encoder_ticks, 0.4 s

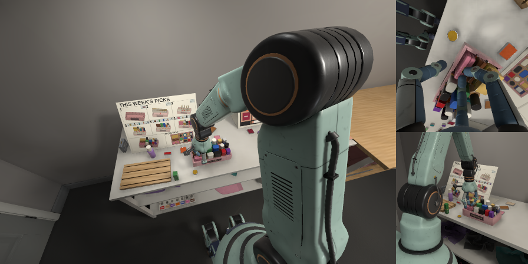R joints -12 19 120 -3 33 17, 385 88 87, 0 0 -100, 100 -3 0, 27, tips 0 -41 146, 10 6 146, -10 6 147. Torso joints 249. Base. Camera 49 191 693, 62 -16 -77, -25 -97 0
1909,2259,3409,2010,2425,2237,27,0,-41,146,10,6,146,-10,6,147,249,0,0,2048

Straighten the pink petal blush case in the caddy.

1908,2266,3411,2009,2415,2239,27,0,-41,147,10,6,146,-10,5,146,249,0,0,2048
